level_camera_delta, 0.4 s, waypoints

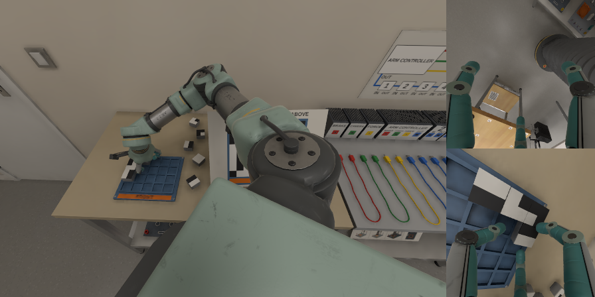R -325 625 459, -26 92 29, 12 -26 96, 60, tips 0 -37 147, 33 19 146, -33 19 147. L -471 263 -257, 0 100 0, 48 0 88, 142, tips 0 82 147, 71 -41 147, -71 -41 147. Base. Head -62 50. Camera 670, 0 77 64, 100 0 0

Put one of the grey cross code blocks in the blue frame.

R511469505499500499501t500500500i499499501m500500500 L500500500500500500500 B500500501
